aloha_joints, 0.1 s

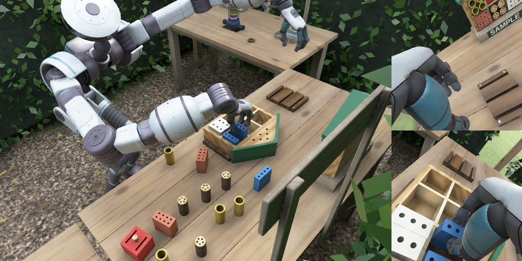R joints 122 30 -69 76 98 -72 -26, 886 -29 111, -1 3 -100, 34 94 2, 18, tips 21 38 153, 30 76 155, 5 77 154. L joints 154 51 -106 62 107 -65 -9, 940 471 244, 1 0 -100, -95 30 0, 51, tips 21 -23 153, 30 -94 155, 6 -93 154. Torso joints 249. Camera 1230 -882 940, -40 62 -68, 87 49 -7
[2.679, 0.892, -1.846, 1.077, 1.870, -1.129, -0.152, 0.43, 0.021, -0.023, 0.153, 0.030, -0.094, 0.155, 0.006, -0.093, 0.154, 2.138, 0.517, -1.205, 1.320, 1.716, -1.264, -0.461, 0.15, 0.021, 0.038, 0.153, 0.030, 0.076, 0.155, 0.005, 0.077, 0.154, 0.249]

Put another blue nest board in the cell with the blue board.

[2.680, 0.893, -1.846, 1.078, 1.869, -1.129, -0.152, 0.43, 0.021, -0.022, 0.153, 0.030, -0.094, 0.155, 0.006, -0.094, 0.154, 2.114, 0.520, -1.205, 1.327, 1.703, -1.248, -0.466, 0.03, 0.024, 0.061, 0.146, 0.029, 0.059, 0.150, 0.006, 0.069, 0.151, 0.249]
